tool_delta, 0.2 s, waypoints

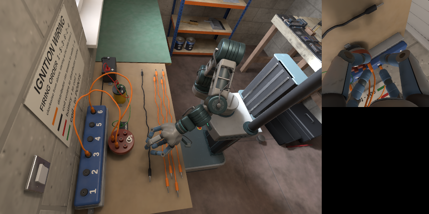R 54 711 254, -66 70 -27, -62 -71 -33, 34, tips 0 -27 158, 26 0 158, 0 26 158, -27 0 157. Base. Camera 1715, 11 83 55, 99 -14 0

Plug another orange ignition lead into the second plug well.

R535480492518500525499t500500500i501500500m500500500r500500500 B500500500
